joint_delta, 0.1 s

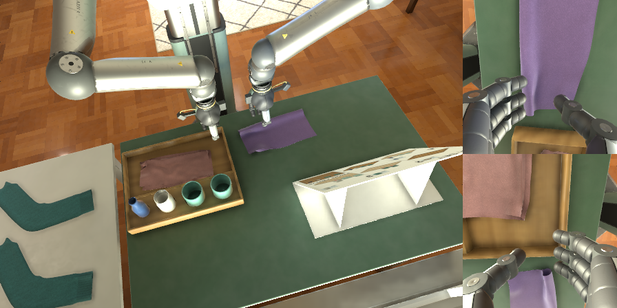R joints 78 15 -113 112 -70 -19 3, 345 -46 95, -2 -2 -100, -100 -4 2, 34, tips 0 -27 145, 23 25 146, 0 25 146, -23 25 147. L joints 79 31 -116 120 -66 -23 -2, 346 131 95, 0 0 -100, 100 3 0, 34, tips 0 27 145, 23 -24 147, 0 -25 147, -23 -25 147. Torso joints 833. Base. Camera 939 -53 933, -50 5 -87, 25 96 -9

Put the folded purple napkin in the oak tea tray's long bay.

R506405499462495513556501t500500500i500500500m500500500r500500500 L512595475547521482446500t500500500i500500500m500500500r500501500 T499 B500500500
